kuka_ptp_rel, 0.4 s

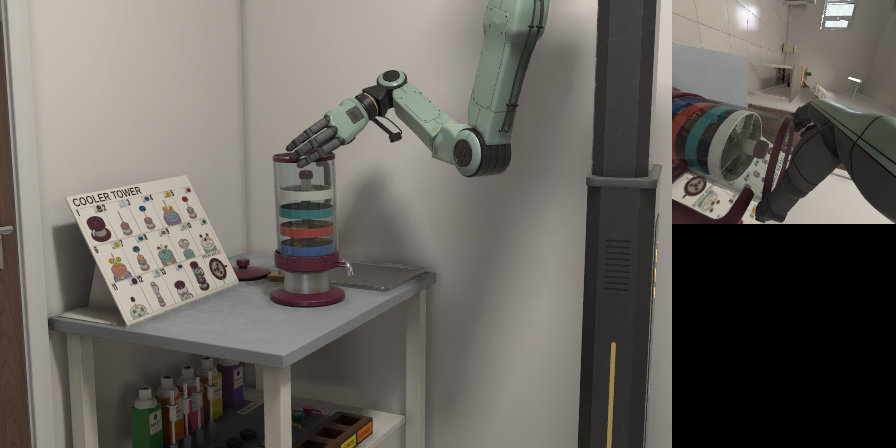R joints 38 11 106 65 -102 -133, 578 -118 330, 81 13 -57, -17 99 -1, 115, tips 19 -21 143, 27 132 145, 5 132 148, -16 125 146. Torso joints 833. Camera -238 1842 548, 35 -92 -17, -93 -36 -1

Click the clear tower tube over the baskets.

PTP_REL {A1 0.13, A2 0.10, A3 0.21, A4 0.11, A5 -0.21, A6 0.19}
